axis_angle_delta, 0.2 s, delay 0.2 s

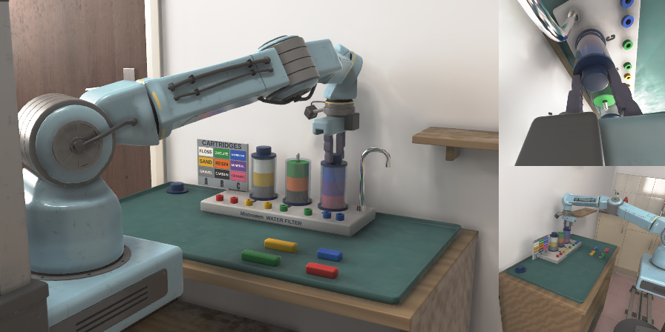R 761 -112 156, 2 0 -100, -99 15 -2, 35. Base. Camera -558 -664 445, 84 50 -22, 51 -86 0

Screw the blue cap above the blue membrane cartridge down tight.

position: 0.0 -0.1 0.0; rotation: -0.09 0.02 -1.00 0.9; gripper: 5.2
base: 0.0 0.0 0.0
